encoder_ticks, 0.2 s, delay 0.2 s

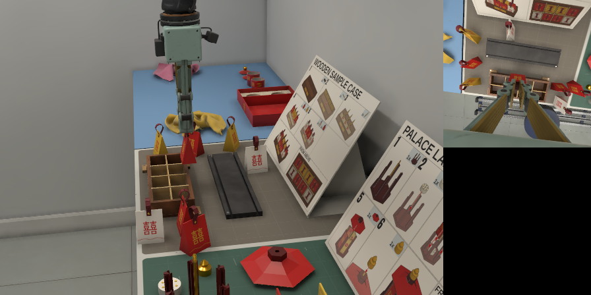R joints -34 50 93 -1 38 34, 732 468 172, 0 -1 -100, 1 -100 1, 10. Torso joints 225. Camera 644 -803 651, 12 91 -40, 99 -15 -3
1662,2614,3106,2038,2476,2433,10,225

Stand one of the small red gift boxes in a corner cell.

1606,2634,3073,2055,2485,2481,9,225
